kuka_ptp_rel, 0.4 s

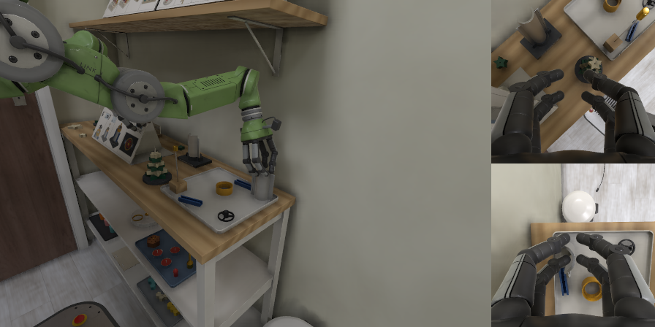R joints 8 12 38 49 19 -121 -145, 565 -358 108, -3 -37 -93, -100 8 0, 8, tips 18 -11 147, 18 12 147, -18 12 147, -18 -12 147. L joints -7 -41 64 93 56 -113 90, 439 66 182, 32 -38 -87, -76 -65 0, 27, tips 18 22 147, 18 -21 147, -18 -21 147, -18 21 147. Torso joints 782. Base. Camera 19 -691 403, 74 54 -40, 61 -79 7

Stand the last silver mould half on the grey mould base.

R: GRIP(0.0)
R: SET_thumb({thumb_x 0.0, thumb_y 4.4, thumb_z 0.0})
R: SET_index({index_x 0.0, index_y -3.9, index_z 0.1})
R: SET_middle({middle_x 0.0, middle_y -2.7, middle_z 0.3})
R: SET_ring({ring_x 0.0, ring_y 2.9, ring_z 0.2})
L: GRIP(27.2)
